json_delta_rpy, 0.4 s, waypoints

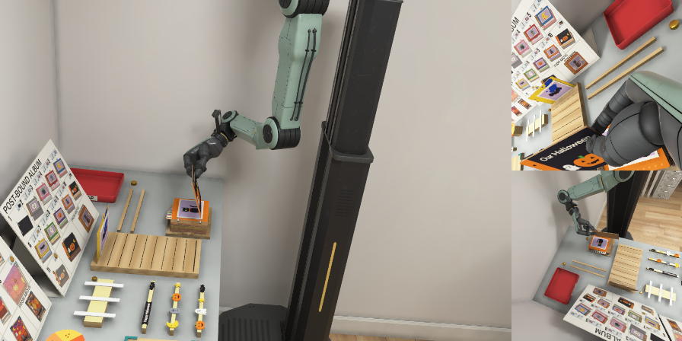R 335 -91 169, 2 97 -24, 83 -15 -54, 0, tips 18 49 148, 22 63 150, 8 53 77, -13 50 68. Base. Camera 316 1598 1071, -9 -88 -46, -99 4 12

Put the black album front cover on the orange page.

{"arm": {"position": {"x": 20.7, "y": -21.8, "z": -24.0}, "rotation": {"roll": -4.0, "pitch": 26.4, "yaw": 0.1}, "thumb": {"thumb_x": 6.8, "thumb_y": 27.1, "thumb_z": -12.0}, "index": {"index_x": 6.0, "index_y": -28.0, "index_z": -14.0}, "middle": {"middle_x": 0.2, "middle_y": 0.1, "middle_z": -1.0}, "ring": {"ring_x": 0.0, "ring_y": -0.2, "ring_z": 0.0}}}
